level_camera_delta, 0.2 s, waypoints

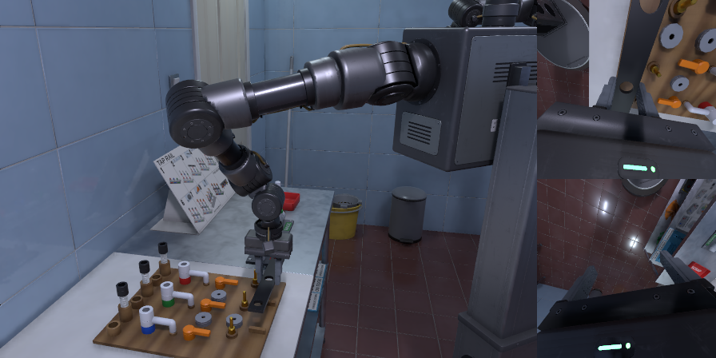R 593 231 1408, 0 100 0, -93 0 -37, 110. L -3 586 927, 0 100 1, -97 -1 23, 35. Camera 682, 0 33 94, 100 1 0

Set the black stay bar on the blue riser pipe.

R500500501500500500500 L517461551500500500465
